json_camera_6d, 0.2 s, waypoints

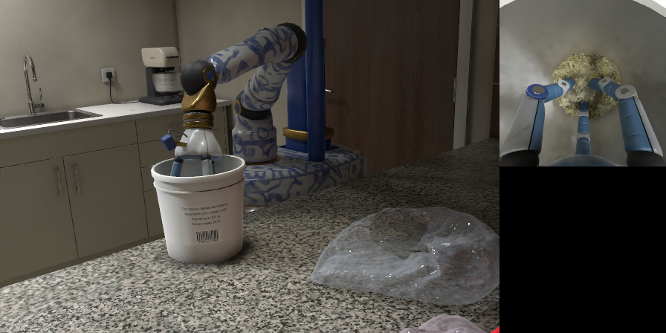R -101 76 962, 0 100 -7, -48 6 87, 28, tips 0 -22 147, 17 11 147, -20 13 148. Camera 404, -5 -97 -25
{"arm": {"position": [-0.101, 0.076, 0.962], "rotation": [-0.876, -0.034, -0.481, -0.482, 0.057, 0.874], "gripper": 0.028, "thumb": [0.000, -0.022, 0.147], "index": [0.017, 0.011, 0.147], "middle": [-0.020, 0.013, 0.148]}}

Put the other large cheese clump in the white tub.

{"arm": {"position": [-0.100, 0.092, 0.967], "rotation": [-0.876, -0.035, -0.480, -0.482, 0.059, 0.874], "gripper": 0.013, "thumb": [0.000, -0.018, 0.146], "index": [0.017, 0.011, 0.147], "middle": [-0.018, 0.010, 0.147]}}
